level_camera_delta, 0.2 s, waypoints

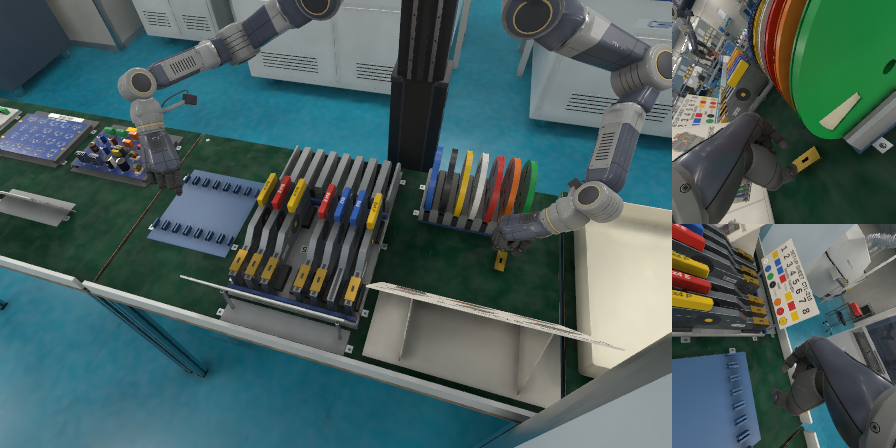R -439 704 654, -16 98 -8, 46 0 -89, 16, tips 15 25 124, 15 68 125, 6 43 74, -10 40 66, -21 39 59. L 360 846 527, -8 98 -16, 91 1 -42, 16, tips 16 -25 124, 15 -69 126, 7 -43 74, -10 -40 66, -21 -40 59. Base. Camera 1716, -5 80 59, 100 7 0

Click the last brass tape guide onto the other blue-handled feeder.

R500500500500500500499t500500500i500499500m500500500r500500499l500500500 L502522500500500499501t500501500i500500500m500500499r500500499l500500500 B500500500
